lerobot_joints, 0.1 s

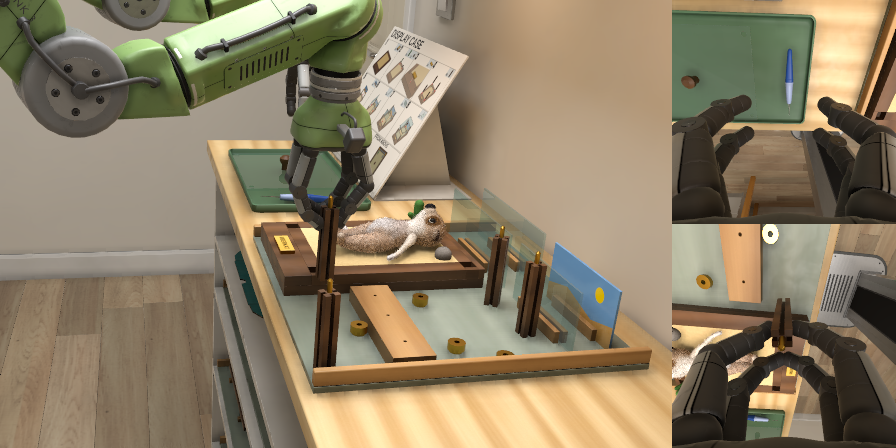R joints -15 -35 61 85 130 141 -45, 378 -99 125, 0 8 -100, -99 -11 -1, 11, tips 18 -14 146, 18 12 146, -18 4 145, -18 -5 145. L joints 16 -29 80 57 127 140 -160, 439 300 161, -1 -1 -100, 0 -100 1, 65, tips 19 41 147, 18 -40 147, -18 -40 147, -18 40 147. Torso joints 839. Base. Camera 145 -1015 455, 25 91 -34, 97 -24 7
{"right_j1.pos": -14.6, "right_j2.pos": -34.8, "right_j3.pos": 60.5, "right_j4.pos": 85.1, "right_j5.pos": 129.9, "right_j6.pos": 141.5, "right_j7.pos": -45.1, "right_grip.pos": 8, "right_thumb_x.pos": 18.2, "right_thumb_y.pos": -14.2, "right_thumb_z.pos": 145.7, "right_index_x.pos": 18.4, "right_index_y.pos": 12.4, "right_index_z.pos": 145.7, "right_middle_x.pos": -18.4, "right_middle_y.pos": 4.0, "right_middle_z.pos": 145.2, "right_ring_x.pos": -18.4, "right_ring_y.pos": -5.2, "right_ring_z.pos": 145.1, "left_j1.pos": 16.0, "left_j2.pos": -28.8, "left_j3.pos": 80.1, "left_j4.pos": 57.0, "left_j5.pos": 126.5, "left_j6.pos": 139.6, "left_j7.pos": -159.7, "left_grip.pos": 51, "left_thumb_x.pos": 18.5, "left_thumb_y.pos": 40.5, "left_thumb_z.pos": 146.7, "left_index_x.pos": 18.4, "left_index_y.pos": -40.1, "left_index_z.pos": 146.7, "left_middle_x.pos": -18.4, "left_middle_y.pos": -40.4, "left_middle_z.pos": 146.7, "left_ring_x.pos": -18.4, "left_ring_y.pos": 40.3, "left_ring_z.pos": 146.6, "t1.pos": 839.2, "forward.pos": 0.0, "left.pos": 0.0, "turn_left.pos": 0.0}

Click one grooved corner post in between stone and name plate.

{"right_j1.pos": -16.6, "right_j2.pos": -32.8, "right_j3.pos": 58.9, "right_j4.pos": 85.5, "right_j5.pos": 129.6, "right_j6.pos": 142.2, "right_j7.pos": -37.5, "right_grip.pos": 0, "right_thumb_x.pos": 18.2, "right_thumb_y.pos": 19.8, "right_thumb_z.pos": 123.7, "right_index_x.pos": 18.4, "right_index_y.pos": -34.6, "right_index_z.pos": 108.8, "right_middle_x.pos": -18.4, "right_middle_y.pos": -40.0, "right_middle_z.pos": 106.2, "right_ring_x.pos": -18.4, "right_ring_y.pos": 38.8, "right_ring_z.pos": 107.1, "left_j1.pos": 16.0, "left_j2.pos": -28.8, "left_j3.pos": 80.1, "left_j4.pos": 57.0, "left_j5.pos": 126.6, "left_j6.pos": 139.6, "left_j7.pos": -159.7, "left_grip.pos": 51, "left_thumb_x.pos": 18.5, "left_thumb_y.pos": 40.6, "left_thumb_z.pos": 146.6, "left_index_x.pos": 18.4, "left_index_y.pos": -40.6, "left_index_z.pos": 146.6, "left_middle_x.pos": -18.4, "left_middle_y.pos": -40.8, "left_middle_z.pos": 146.5, "left_ring_x.pos": -18.4, "left_ring_y.pos": 40.2, "left_ring_z.pos": 146.6, "t1.pos": 839.2, "forward.pos": 0.1, "left.pos": 0.2, "turn_left.pos": 0.0}
